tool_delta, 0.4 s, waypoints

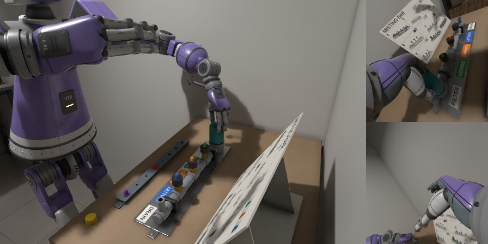R -101 40 424, 51 24 83, 85 -30 -43, 96, tips 15 -12 123, 21 106 124, 4 106 125, -13 107 122. L 112 388 797, 0 100 1, -31 -1 95, 49, tips 15 -14 124, 24 -78 125, 6 -78 125, -10 -43 56. Base. Camera 1356, -2 42 91, 100 4 0

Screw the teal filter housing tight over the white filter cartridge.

R500500500 L500500501501500586485t499486498i499509499m500507498r500500500 B500500500
